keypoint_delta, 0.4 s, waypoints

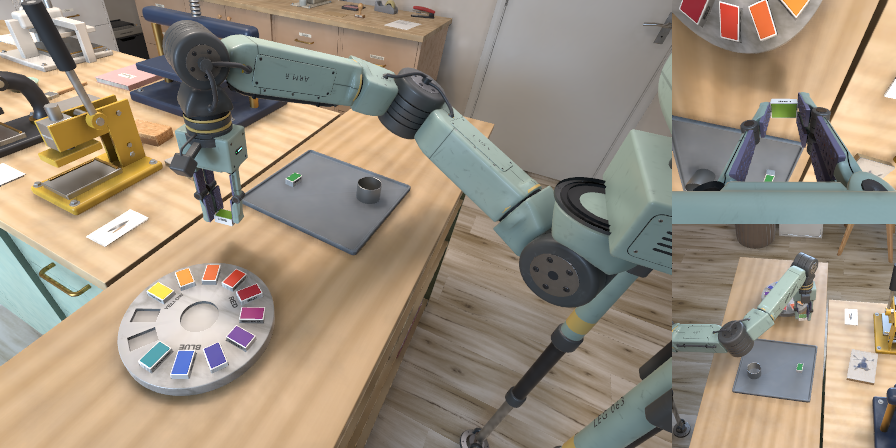R -167 389 489, 0 100 0, -96 0 29, 33. Base. Camera 466, 4 64 76, 100 -5 0

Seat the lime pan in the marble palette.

R445501371495501512500500487 B500500500
